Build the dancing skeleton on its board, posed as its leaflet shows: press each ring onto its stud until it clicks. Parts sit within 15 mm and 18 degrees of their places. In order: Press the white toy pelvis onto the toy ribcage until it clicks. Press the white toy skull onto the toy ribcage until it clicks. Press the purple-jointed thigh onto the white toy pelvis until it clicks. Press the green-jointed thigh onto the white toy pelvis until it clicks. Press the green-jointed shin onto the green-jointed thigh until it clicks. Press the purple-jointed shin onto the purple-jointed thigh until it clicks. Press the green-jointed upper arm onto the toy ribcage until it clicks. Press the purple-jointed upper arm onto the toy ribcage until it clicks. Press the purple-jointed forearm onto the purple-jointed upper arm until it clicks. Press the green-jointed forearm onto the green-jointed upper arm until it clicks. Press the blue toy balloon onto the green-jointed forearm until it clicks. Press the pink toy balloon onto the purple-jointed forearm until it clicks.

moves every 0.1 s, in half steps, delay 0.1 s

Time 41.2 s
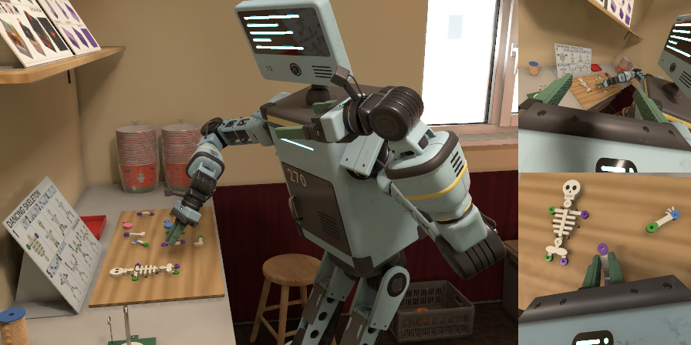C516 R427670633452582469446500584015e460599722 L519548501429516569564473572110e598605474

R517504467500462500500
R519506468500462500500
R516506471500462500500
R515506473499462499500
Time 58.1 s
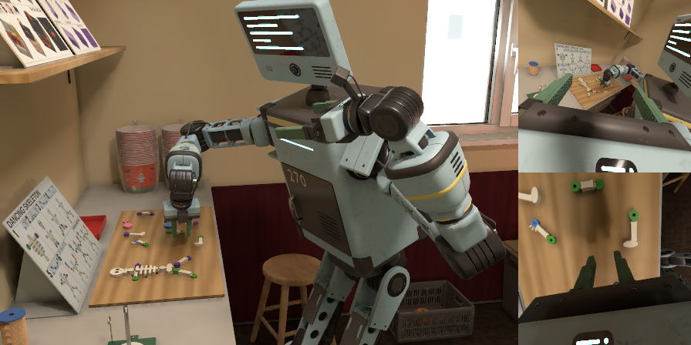C516 R437667645491594532597500525033e444597700 L519548501429516569564473572110e598605474

R535508533496510499500
R532510533496510499500e534526543
R532512533496512499500e544548547
R529516533496512499500e548550543
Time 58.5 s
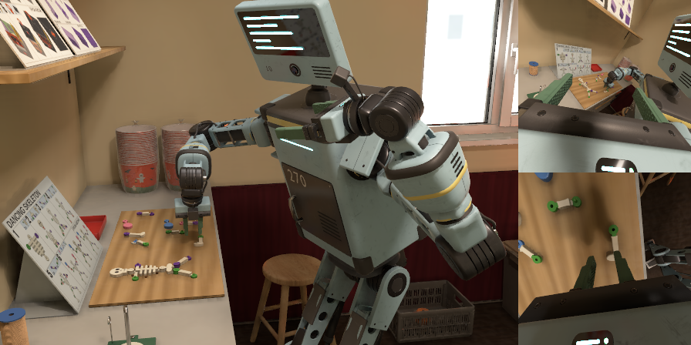C516 R445669652495596529598500517033e450599711 L519548501429516569564473572110e598605474

R523514528496510499500e543540536
R515510517e527522520
hold
hold
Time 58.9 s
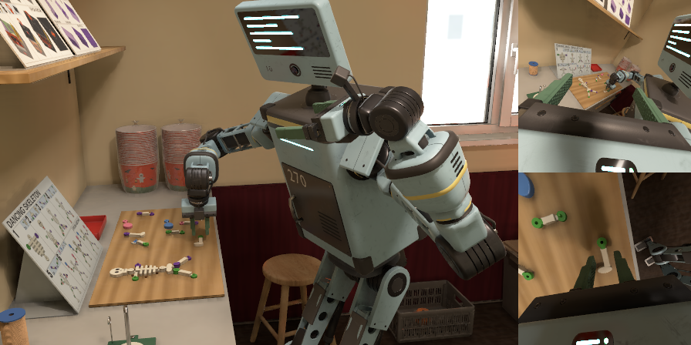C516 R449671657497596527599500511033e459607718 L519548501429516569564473572110e598605474

hold
R500500500
hold
R500506503
R497516509
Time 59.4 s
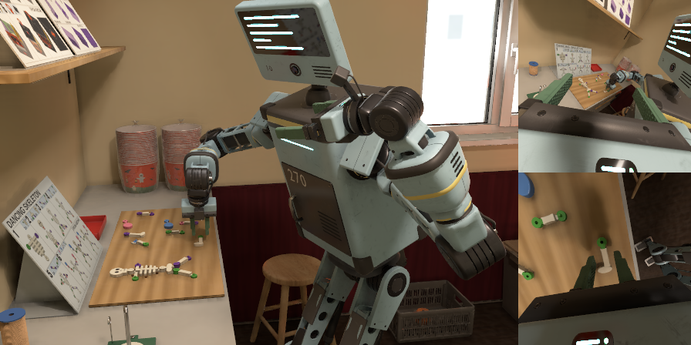C516 R449672657497596527599500512033e459607718 L519548501429516569564473572110e598605474

R499522510
R502526507
R500522503
R499516501
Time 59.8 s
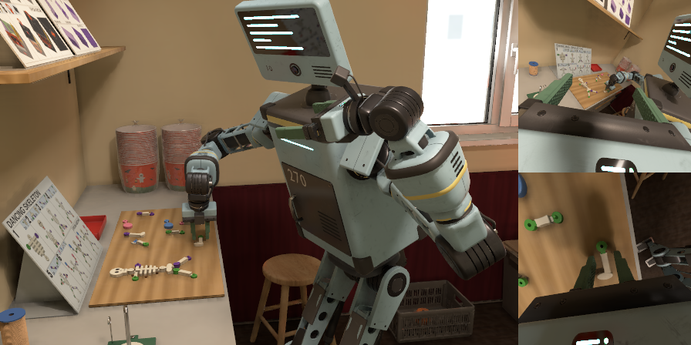C516 R449676659497596527599500511033e460608719 L519548501429516569564473572110e598605474

R500508500
hold
hold
R499500499500500500467
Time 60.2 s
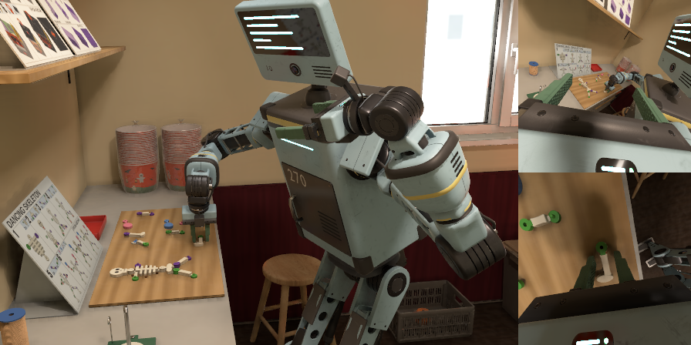C516 R449678659497596527599500511033e460609719 L519548501429516569564473572110e598605474

hold
R500500500
hold
hold
hold
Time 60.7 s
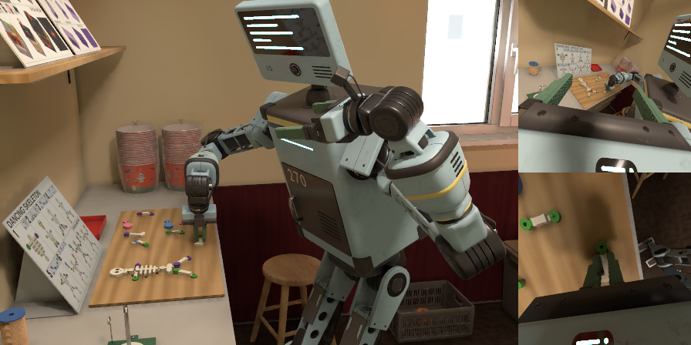C516 R449678659497596527599500511013e460609719 L519548501429516569564473572110e598605474

R500480500
R500464497500498500500
R501466490501488499500
R502478483501476499500
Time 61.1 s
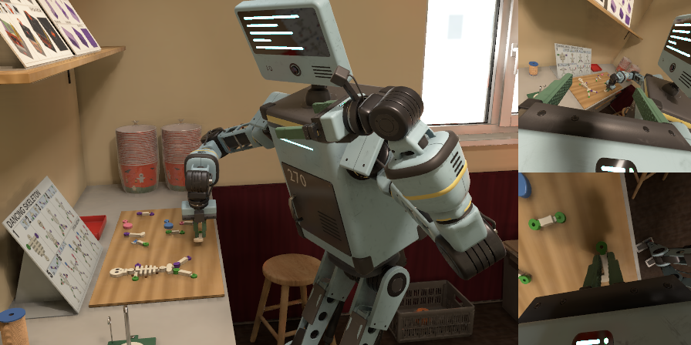C516 R449673658497596527599500513013e460608719 L519548501429516569564473572110e598605474

R503486473500468500500
R505490463500466500500
R506492459500464500500
R507494457500464500500
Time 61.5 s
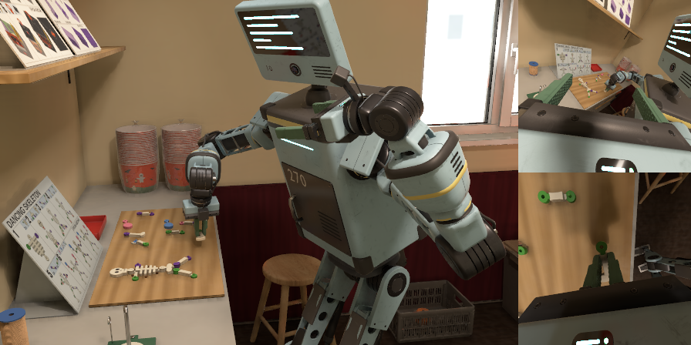C516 R450670652491596526593499537013e457610716 L519548501429516569564473572110e598605474

R507496457500464500500
R506494456500462500500
R506494456500462500500e481510465
R507498455500464500500e479508467
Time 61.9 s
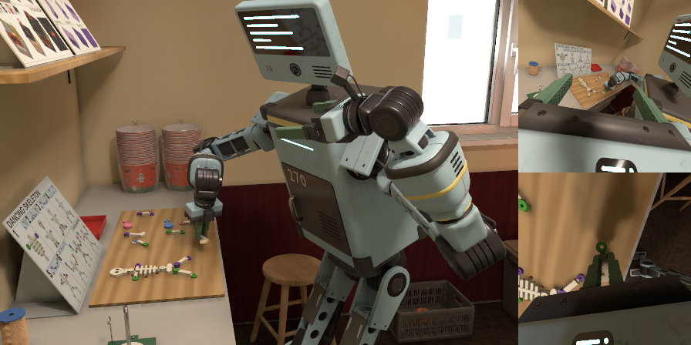C516 R451669642484596522579499561013e454614708 L519548501429516569564473572110e598605474

R507498455499464501500
R506498456499464499500
R506500456499464499500
R507500455500464500500
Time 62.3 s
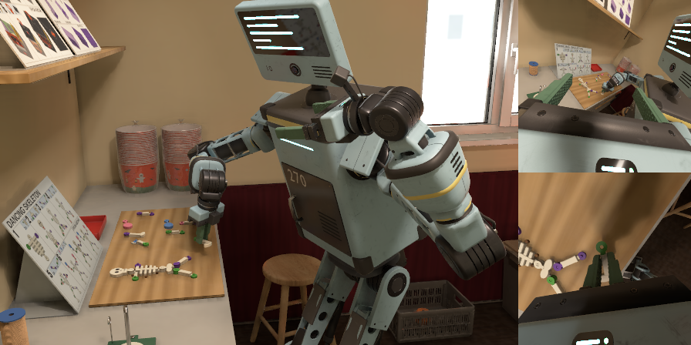C516 R453668633479596516559499581013e450616700 L519548501429516569564473572110e598605474

R509502453500464500500
R507502455500464500500
R507502455500462500500
R509504456500462500500
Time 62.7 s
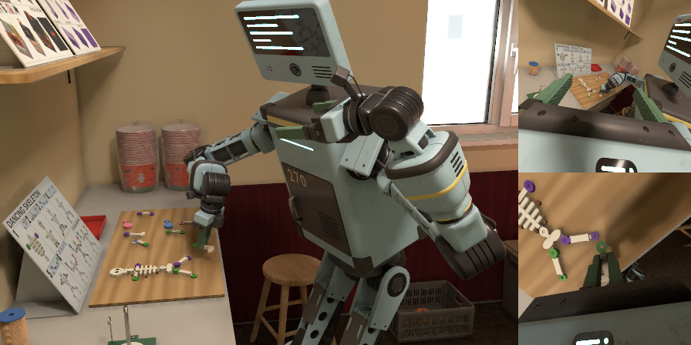C516 R454669622475596510535499594013e447619692 L519548501429516569564473572110e598605474

R510506454497464500500
R510506454499464499500
R507506455500464500500
R507506455500464500500e489496468
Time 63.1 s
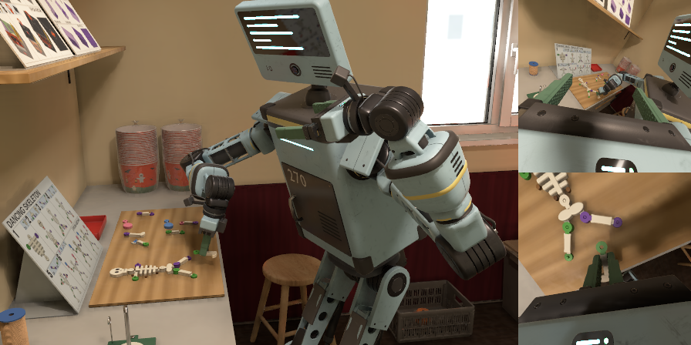C516 R456670613474596502507499600013e445620685 L519548501429516569564473572110e598605474

R509508456500464500500e489494471
R509510462499464499500
R508514469499466499500
R505514477500472500500
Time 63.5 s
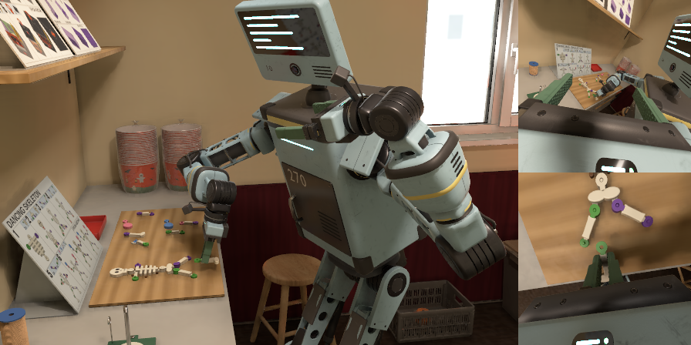C516 R458672604474597495480500598013e444620679 L519548501429516569564473572110e598605474

R502508486499484501500
hold
hold
hold
R494502486501500499500
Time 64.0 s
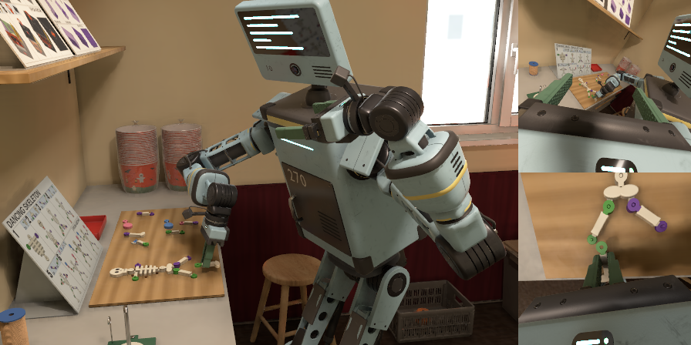C516 R459673601474596492470500595013e444620677 L519548501429516569564473572110e598605474

R488504472
R488506472
R491508480
R494510492
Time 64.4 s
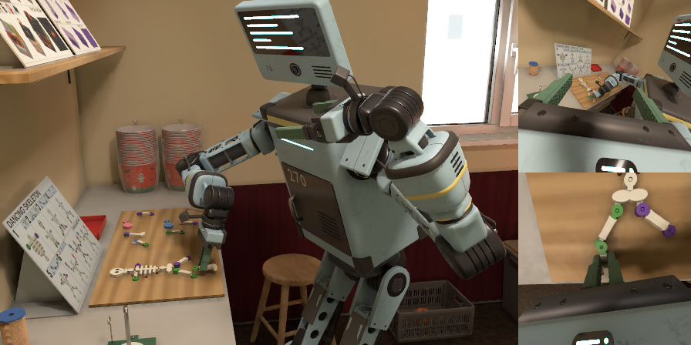C516 R457674597475597493470499595013e443621673 L519548501429516569564473572110e598605474

R499510499
R500510500
R500512500
R500514500
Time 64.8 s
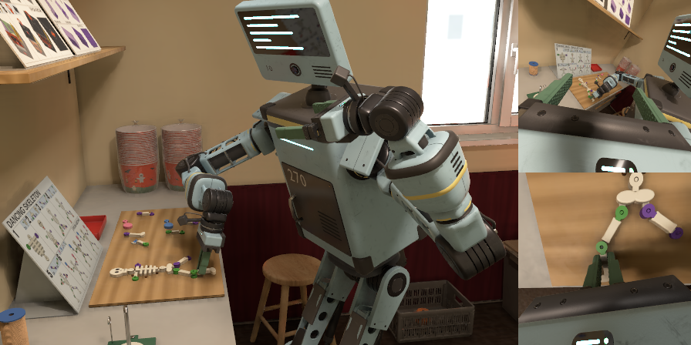C516 R456676596475597492470500595013e444622673 L519548501429516569564473572110e598605474

R500514500
R501510501
R501508501500500500509
R501506501
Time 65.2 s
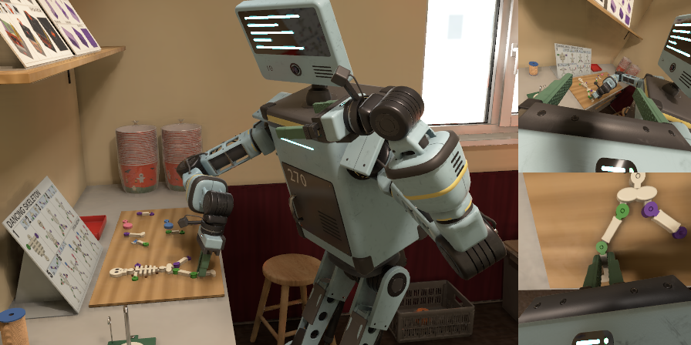C516 R456678596474596492470500595013e444622673 L519548501429516569564473572110e598605474

R501504501501500501500
R501500501
R501498501
hold
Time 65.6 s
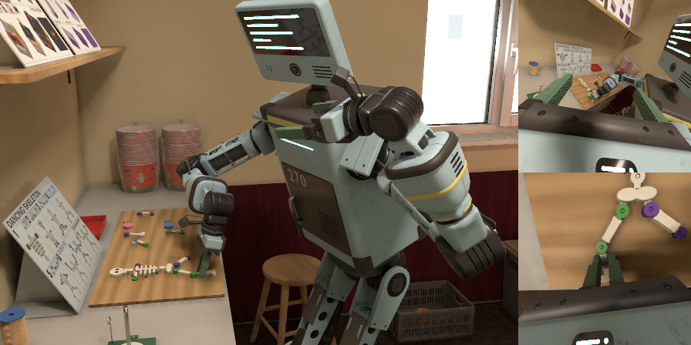C516 R456678596473596493470499595014e444622672 L519548501429516569564473572110e598605474

hold
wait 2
R500502500500500500514
R500502500500500500512
hold
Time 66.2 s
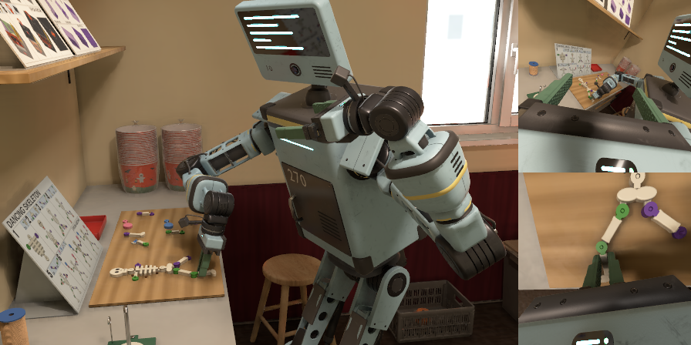C516 R456678596474596492470499595016e444622672 L519548501429516569564473572110e598605474

hold
R500496500
R500480500
R497464503499502501500
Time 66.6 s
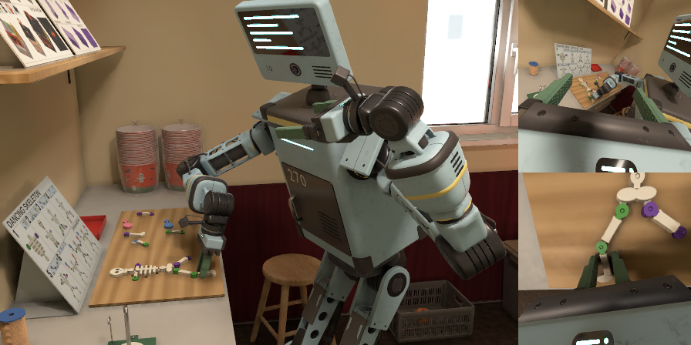C516 R456678596474596493470499595026e444622672 L519548501429516569564473572110e598605474

R486462517499504504500
R471466533499508507504e491472536
R455472551497512511500e496470557
R445480564497512511500e503472572
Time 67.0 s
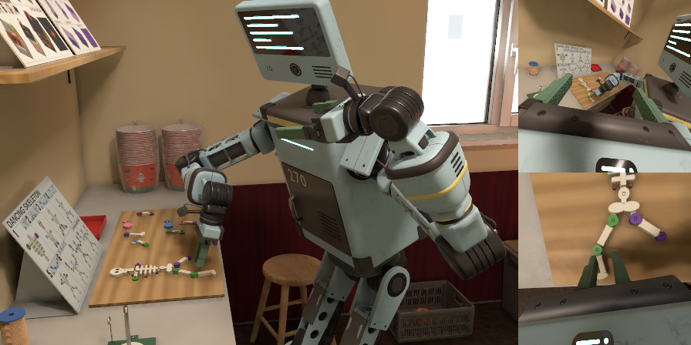C516 R453670599470595493473499596029e442618676 L519548501429516569564473572110e598605474

R438484574497512511500e509470583
R434486578497514511503e517466587
R431488578497514511500
R431490578499512513500
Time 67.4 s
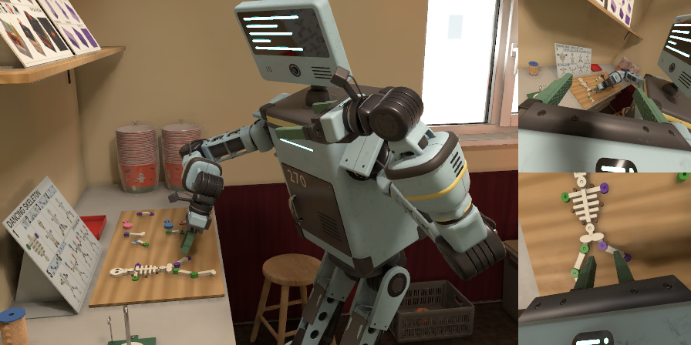C516 R440666615462592494483499599033e444611694 L519548501429516569564473572110e598605474

R432494581499512513500
R433494580499514513500
R433496580499514513500
R431500578499512513500
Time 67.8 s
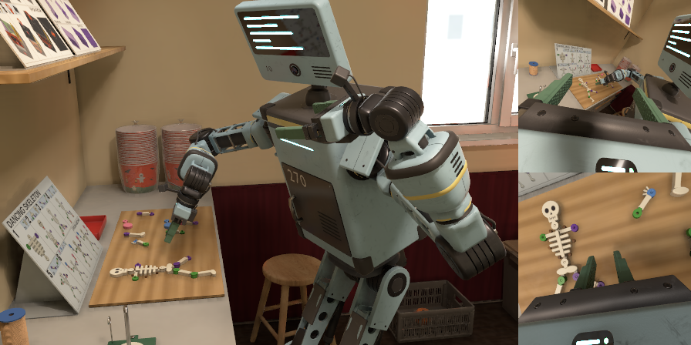C516 R425665632453588497493499600033e452605710 L519548501429516569564473572110e598605474

R430502580500512514500e531470546
R433502580500514514500e528472537
R434504578499514513500
R434510578500512511500
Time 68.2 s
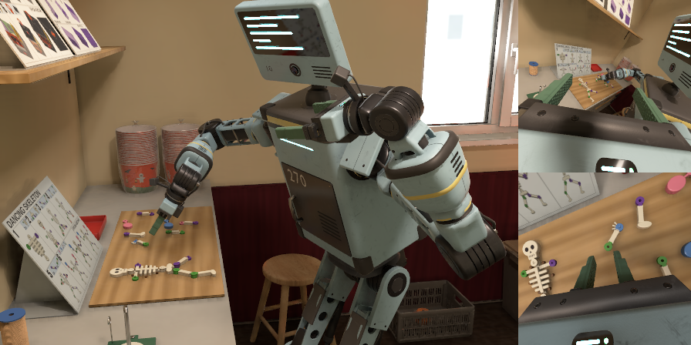C516 R410665650444583502503500600033e459599721 L519548501429516569564473572110e598605474

R437512575502512513500
R444514568502514513500
R453520555502512513500
R464524541502510510500
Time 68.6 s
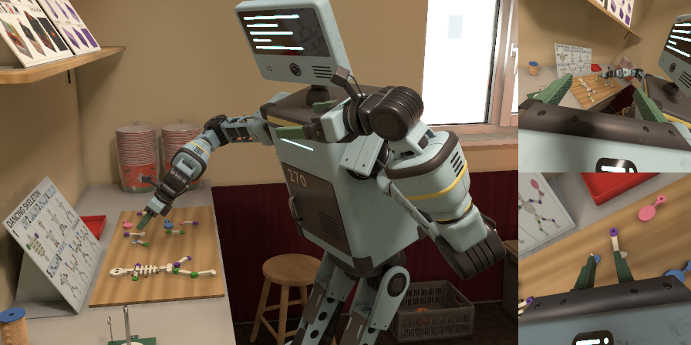C516 R396667666437578508513500599033e463596726 L519548501429516569564473572110e598605474

R481516523
hold
hold
hold
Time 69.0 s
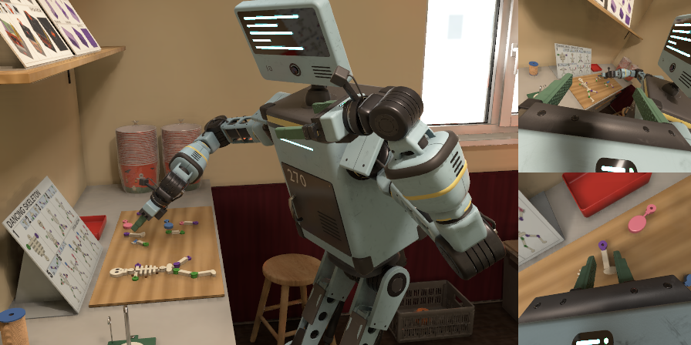C516 R391671672435575512517500598033e463597726 L519548501429516569564473572110e598605474

hold
hold
R483510500
R469520504
R477526503
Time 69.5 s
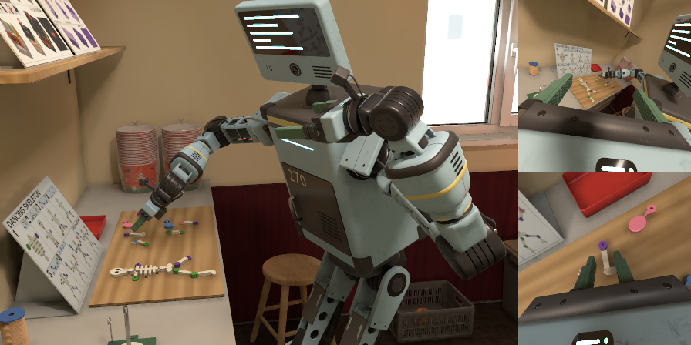C516 R390672672435575512517500598033e463598725 L519548501429516569564473572110e598605474

R490526502
R497520500
R500512500
hold
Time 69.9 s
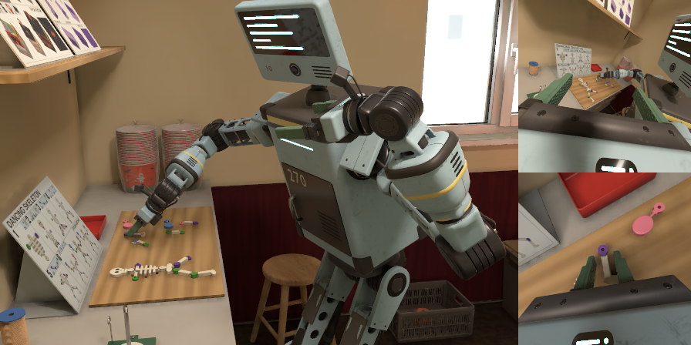C516 R386677672435575512517500598033e461601723 L519548501429516569564473572110e598605474

hold
R500500500500500500467
hold
hold
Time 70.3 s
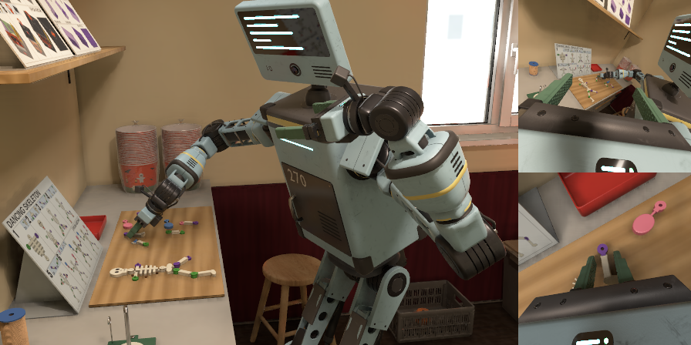C516 R386677672435575512517500598027e461601723 L519548501429516569564473572110e598605474

hold
hold
hold
R500480500
R501462499
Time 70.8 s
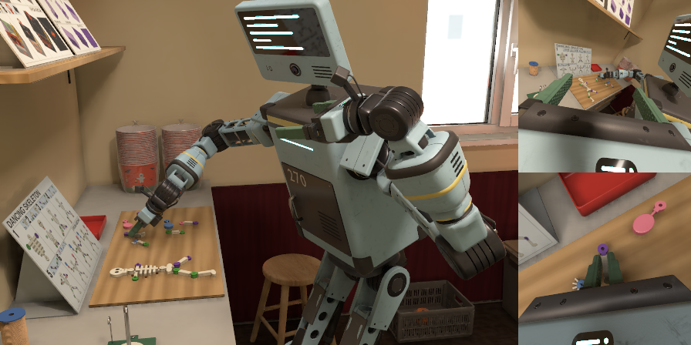C516 R386677672435575512517500598013e461601723 L519548501429516569564473572110e598605474

R511464488500498500500
R521476478500496500500
R532482467500496500500
R540486458500496500500e494494497
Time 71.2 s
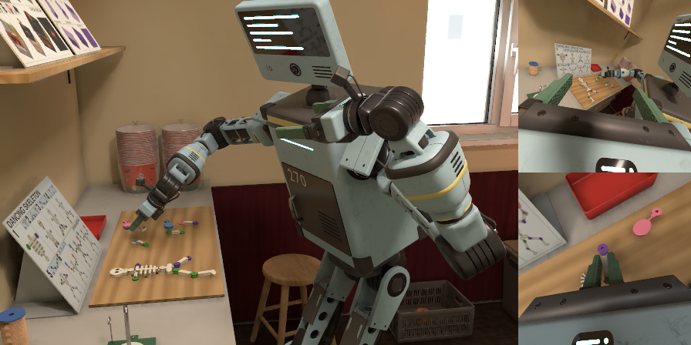C516 R389671670434575511516500599013e462598724 L519548501429516569564473572110e598605474

R548490452500494500500
R552492450499494499500
R559496449500496497500
R564498450501496499500
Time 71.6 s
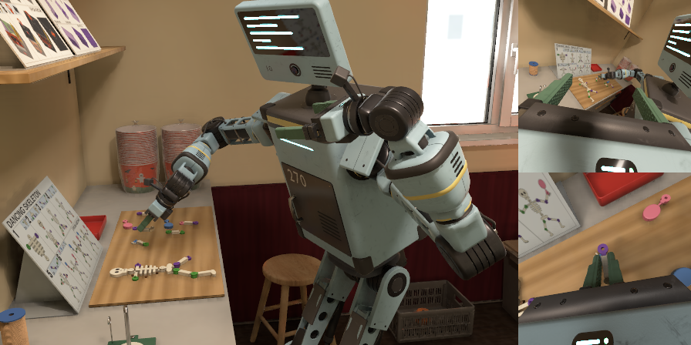C516 R399668660434575508512500599013e461599723 L519548501429516569564473572110e598605474

R569500450500496500500
R574500451500496500500
R581504452500494500500
R582506454500494500500e484528471
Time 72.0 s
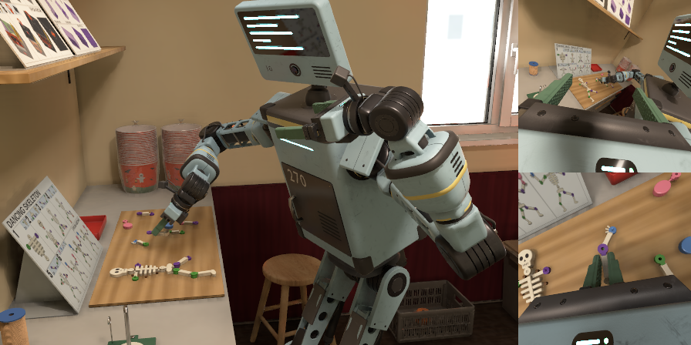C516 R414667649434575506509500600013e458603719 L519548501429516569564473572110e598605474

R574506460e478520465
R567506464500498497500e465500456
R563506469500496497500e455484446
R570508467e447484428
